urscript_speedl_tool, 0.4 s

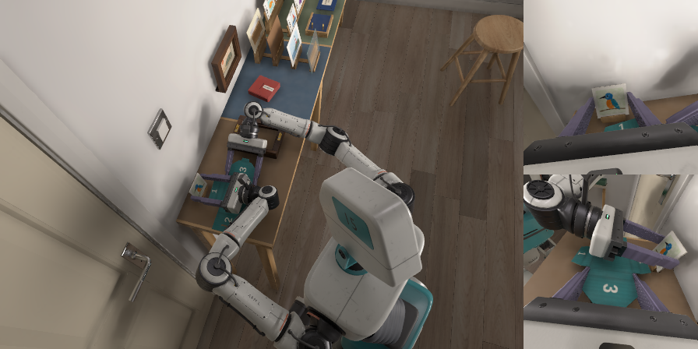R -186 1135 578, -23 59 -77, -96 0 29, 90. L -320 1094 547, -94 21 28, 29 0 96, 76. Base. Camera 1151, -9 88 47, 100 10 0

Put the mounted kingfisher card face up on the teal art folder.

speedl(in_tool([0.000, 0.000, 0.000, 0.00, 0.00, 0.00]), a=5) # right
rq_move(81) # right
speedl(in_tool([0.085, 0.003, -0.041, 0.00, -0.27, -0.01]), a=5) # left
rq_move(112) # left
set_base([0.000, 0.000, 0.000])
